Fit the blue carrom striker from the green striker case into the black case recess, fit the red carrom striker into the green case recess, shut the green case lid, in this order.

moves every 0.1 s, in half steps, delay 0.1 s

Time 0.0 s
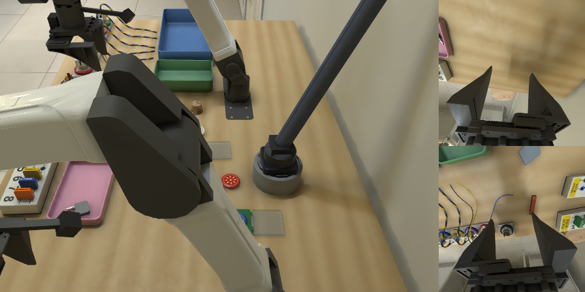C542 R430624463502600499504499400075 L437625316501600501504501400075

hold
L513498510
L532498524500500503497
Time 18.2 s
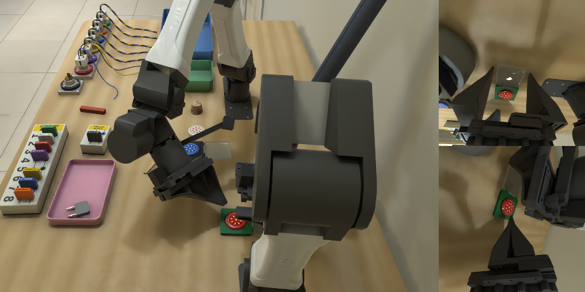C542 R508639365554564446545423454000 L530648363491600498500498400068

R523526492498498496500 L497516498
R518522496
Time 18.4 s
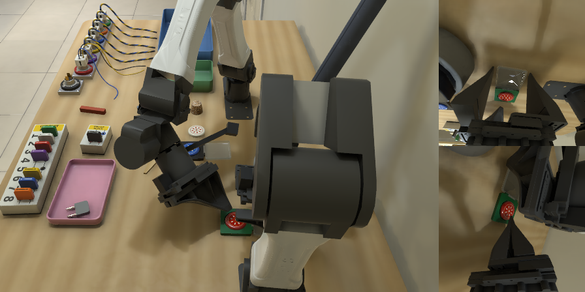C542 R510641364555563445545423456000 L530649363490600498500498400068

R514520498 L494508498
R511516498
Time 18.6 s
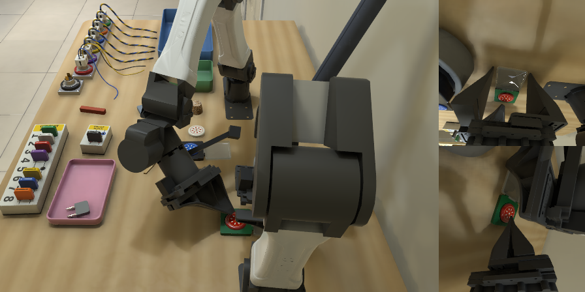C542 R511642363555563445545422456000 L530649363490600498500498400068

hold
hold
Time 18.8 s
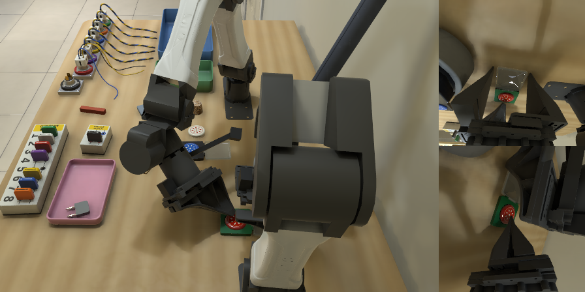C542 R512643363555562445545422457000 L530649363490600498500498400068

hold
R504514501503500500500 L495508496499500502497
R504516501502500501500 L495508496499500502496
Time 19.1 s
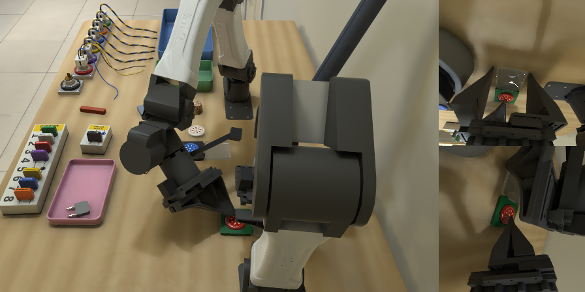C542 R512643363555562445545422457000 L530649363490600498500498400068

R503518500 L496506495498500503500
R503520500 L496506495498500503497
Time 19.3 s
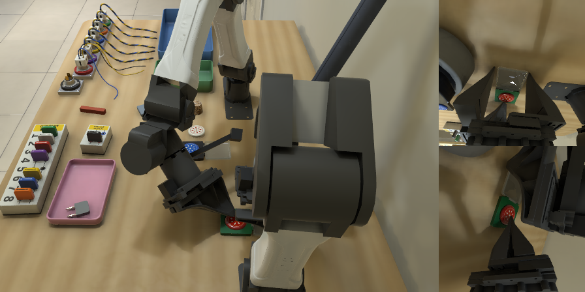C542 R512643363555563445546422457000 L530650363490600499500499400064

R503520500
R503518500 L496506495498498503497
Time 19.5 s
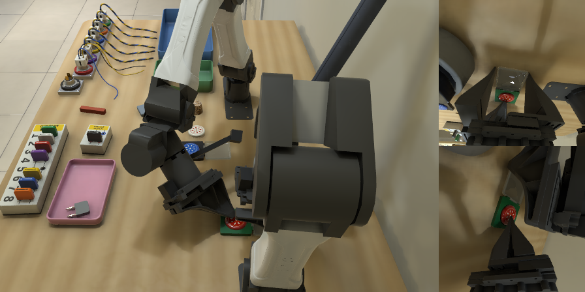C542 R512644363555563445546422457000 L530650364490599499500499400061

R503518500
R502522501 L496506495498500503497
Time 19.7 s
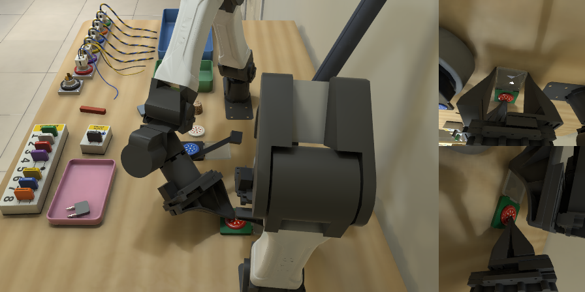C542 R512644363555562444546422457000 L530650364490599499500499400058

R499528504
R497534508501500498500
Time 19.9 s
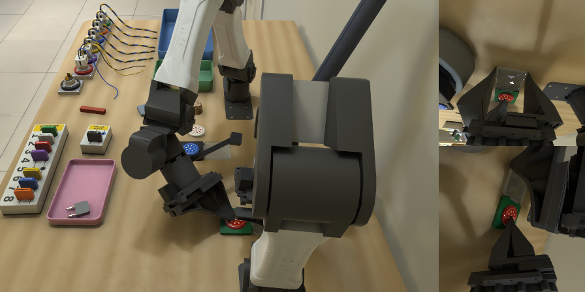C542 R512645362555562444545422458000 L530650364490599499500499400058

R497544510 L495506494496500502496
R496554512 L495506494496500502509
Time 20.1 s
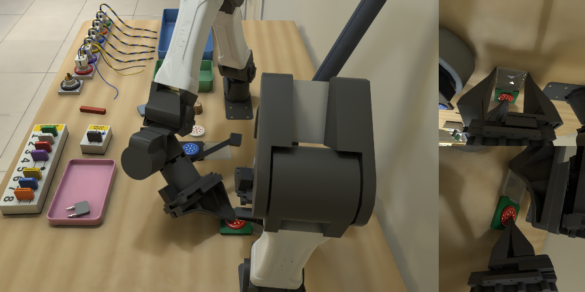C542 R512645362556560443544420460000 L530650364490599499500499400058

R495554514
hold
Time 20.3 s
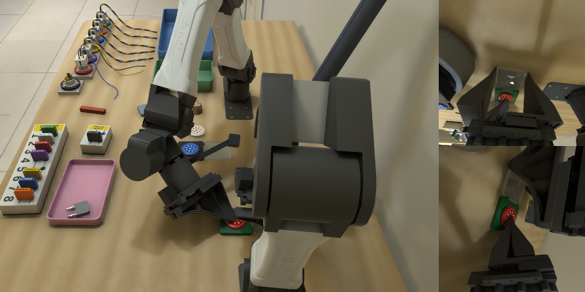C542 R512645362558558442543418462000 L530650364490599499501499400058

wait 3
L497492500500500503500
L498478506504500505500
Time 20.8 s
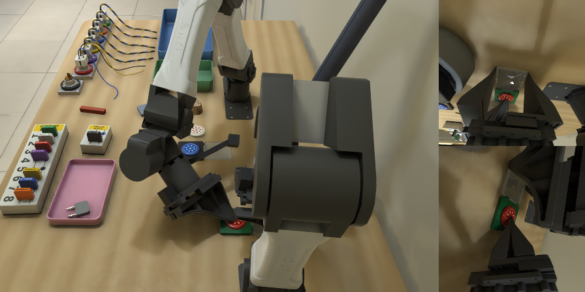C542 R512645362558557442543418462000 L530650364490599499500499400058

L496464509503500510509
R492554514 L491456508505500514509
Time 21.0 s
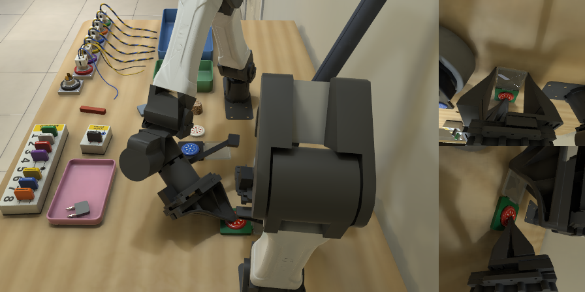C542 R512645362558557442543418462000 L530648363489599499501499400058

L484450508505500516500
L478450506504500521500
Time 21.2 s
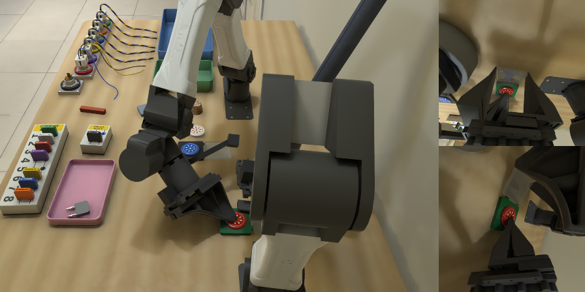C542 R512645362559557442543418462000 L530645363485599499501499400058

L466452505503502522500
L458458503502502524500
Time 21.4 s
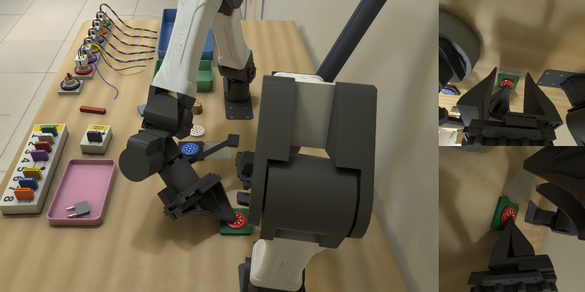C542 R512645362559557442543418462000 L528641363479598499501499400058

L450464503502502524500
L446474502502502524500
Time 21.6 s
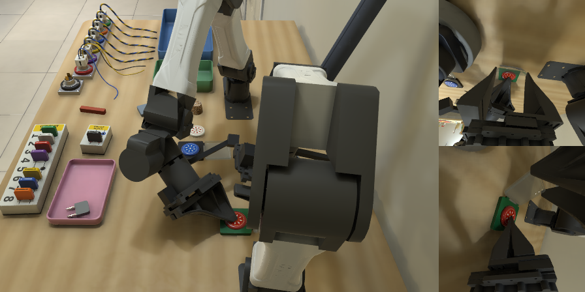C542 R512645362559557442543418462000 L524637363473596499500499400058

L442490501503500520500
L441504498501500518500
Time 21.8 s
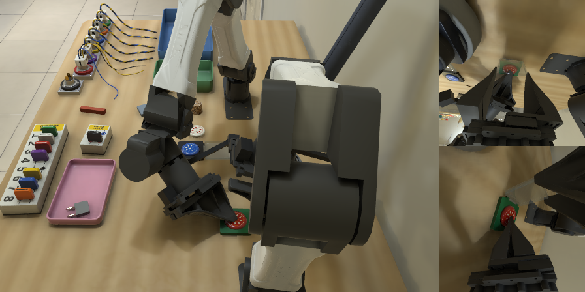C542 R512645362559557442543418462000 L521636363469595499500499400058

L445510496
L454516498
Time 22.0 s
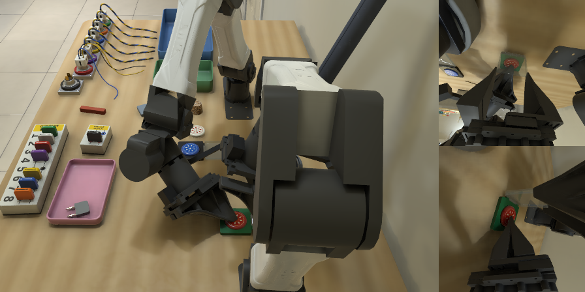C542 R512645362559557442543418462000 L516635364466594500500500400058

L467516498
L477514498
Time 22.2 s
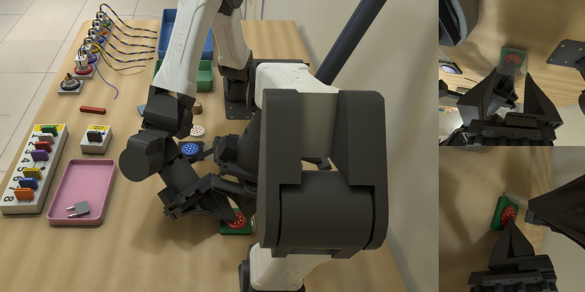C542 R512645362559557442543418462000 L513636364464593500500500400058

hold
hold
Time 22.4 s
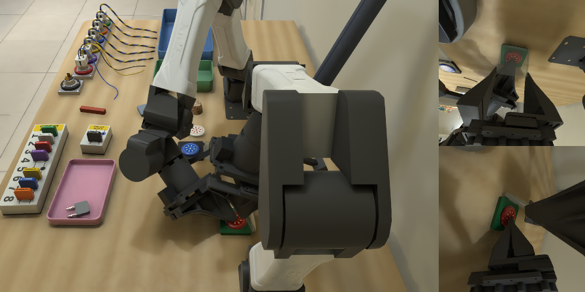C542 R512645362559557442543418462000 L512636364463593500500500400058

hold
R495524516506502505500 L492512497
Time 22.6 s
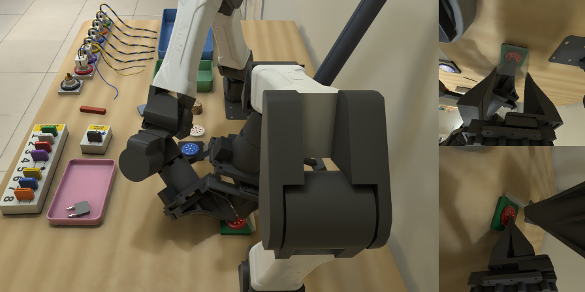C542 R512645362559557442543418462000 L512636364463593500500500400058

R496496522503500500500 L491516498498500503500
R483486540502500501500 L491518498497502500509
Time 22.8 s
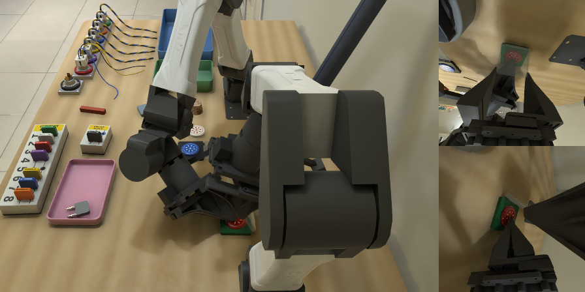C542 R512645362559556442542417463000 L511637364462593500500500400058

R465478556502502504500 L492520497496502495509
R456470569506502512500 L486524495498502486509
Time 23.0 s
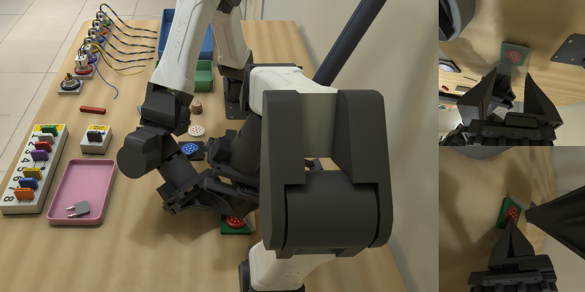C542 R510645367559557443542418461000 L510637364462593500500500400058

R456464575510502520500 L484528495498500479500
R460458577514502525500 L483534492499500474509
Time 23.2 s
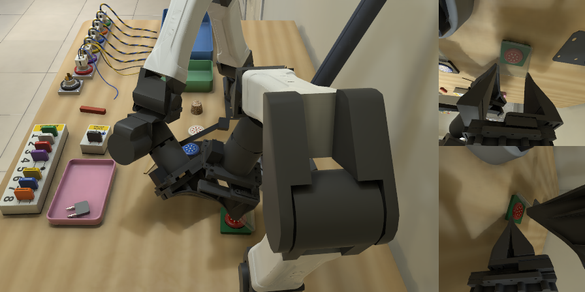C542 R505642373556561444545421459000 L508639364466594500500500400058

R462456577518502526522 L485534494498502473500
R467460580521502526500 L489534494498502473500
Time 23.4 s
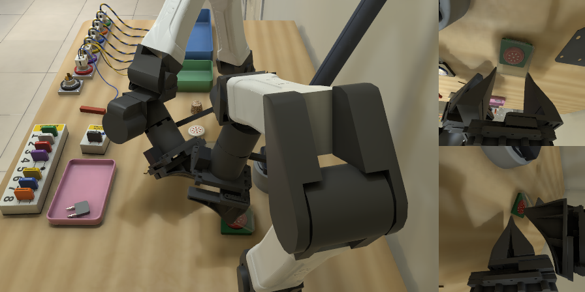C542 R502638380550568447551427455000 L506641363474597500501500400058

R470460583522504524540 L492534497500500477500
R474458578519504524540 L497532498499500484500
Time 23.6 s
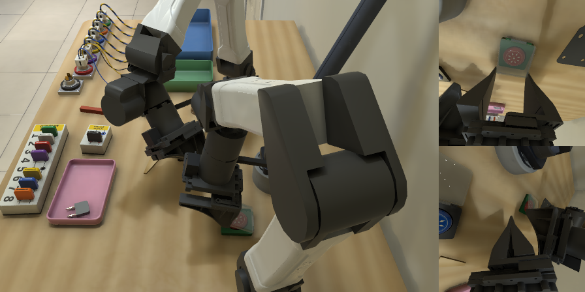C542 R499635389545576453556435449000 L505644363482598500500500400058

R479458572518502523540 L500528497498502489500
R483464560514500518537 L501522498
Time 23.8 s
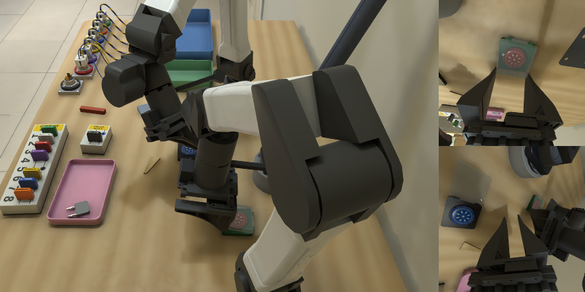C542 R497632396538582458560443444035 L505646363486599500500500400058

R485472544509500514500 L502516497
R489480524506502509500 L502512497
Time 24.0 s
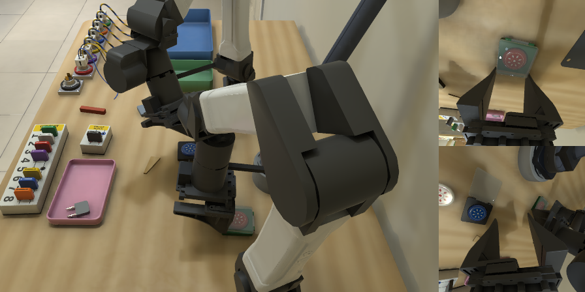C542 R496629402535586462562449441060 L504648363487599500500499400058

hold
R496490502499500504500
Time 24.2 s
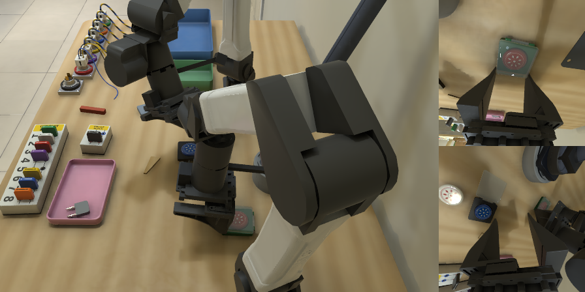C542 R495628404533587464563451440060 L504648363487599500500500400058

hold
L502510497500500497510
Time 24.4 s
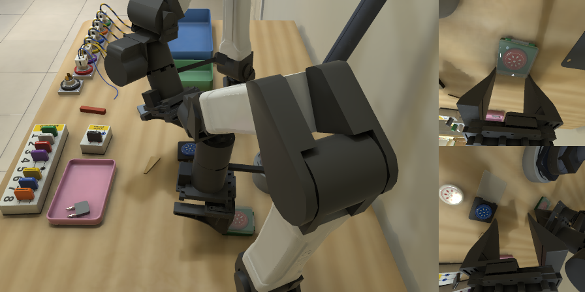C542 R495628404533587464564452440060 L504648363487599500500499400058

hold
hold
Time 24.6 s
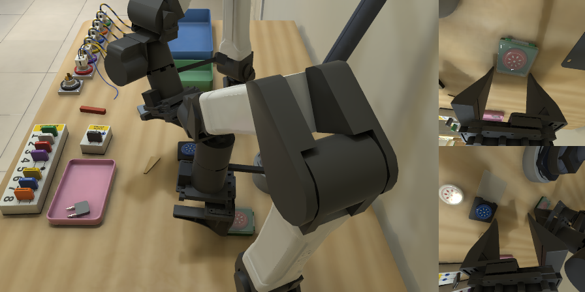C542 R495628404533587464563452440060 L504648363488599500500500400068

hold
L503504500
L500494503501500498500
L498480506503500500503
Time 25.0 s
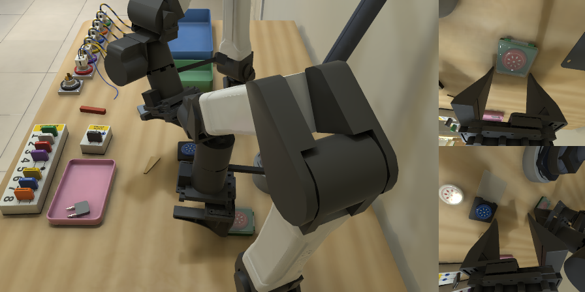C542 R495628404533587464563452440060 L504648363488599499500500400068

L500458507
L501438508
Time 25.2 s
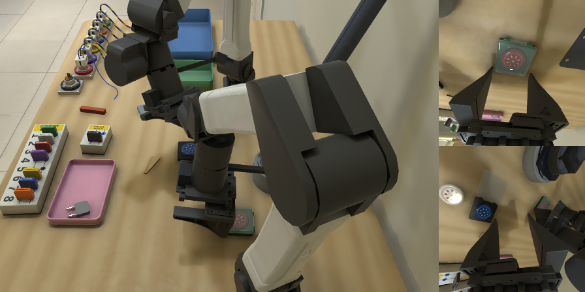C542 R495628404533587464563452440060 L505647363488599499500499400071

L504422508505500504500
L508418503505500504504
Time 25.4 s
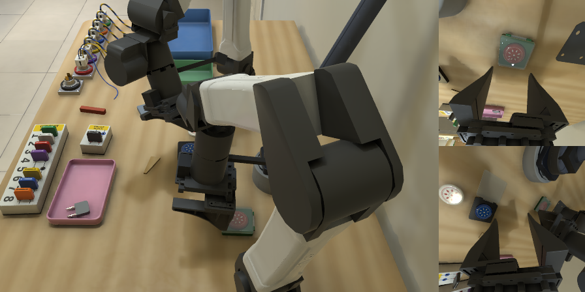C542 R495628404533587464563452440060 L505641363488599499500499400071

L510426500
L510444497
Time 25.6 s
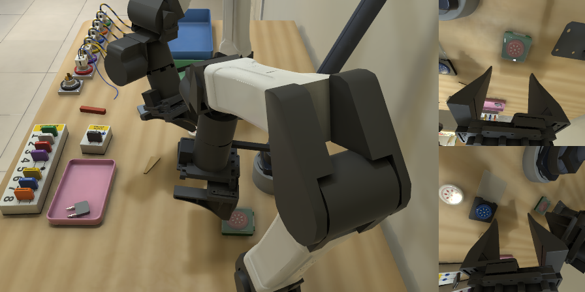C542 R495628404533587464563452440060 L505634363487599501500500400075

L507464498
hold
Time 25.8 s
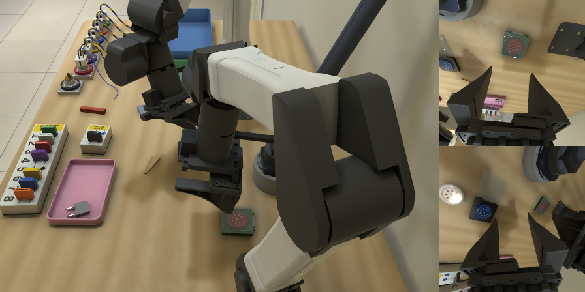C542 R495628404533587464563452440060 L506629363487599500499500400075

L500488503500498503500
hold
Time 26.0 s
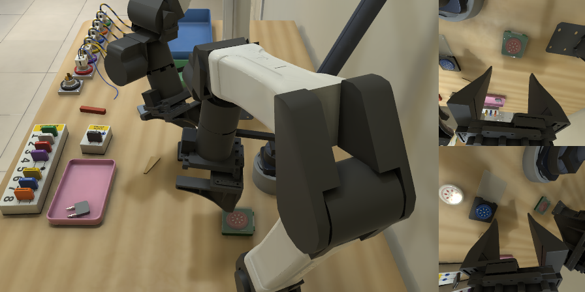C542 R495628404533587464563452440060 L507629363487599500500500400075

hold
L499494502
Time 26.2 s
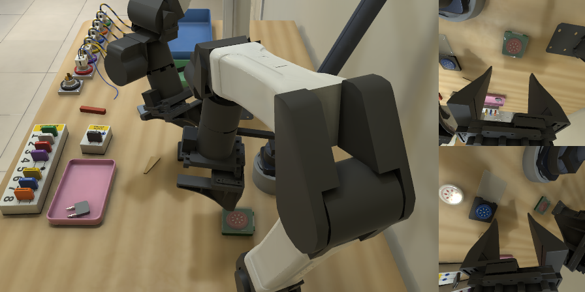C542 R495628404533587464563452440060 L507628363487599500500500400075

hold
hold
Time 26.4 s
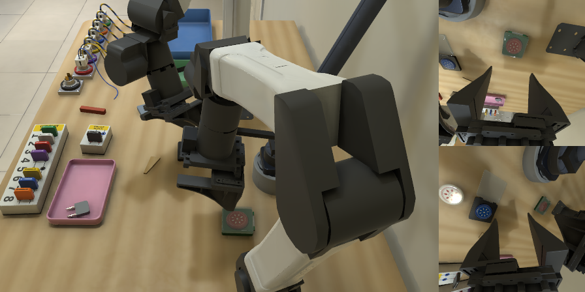C542 R495628404533587464563452440060 L507628363487599500500500400075

hold
hold
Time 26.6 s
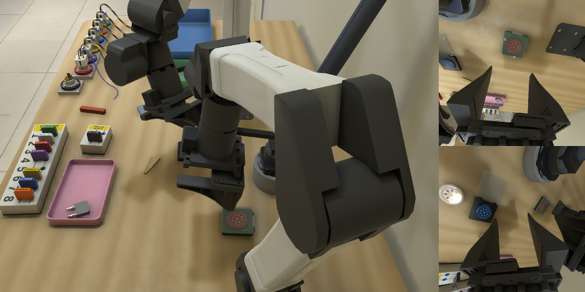C542 R495628404533587464563452440060 L507628363487599500500500400075

hold
hold
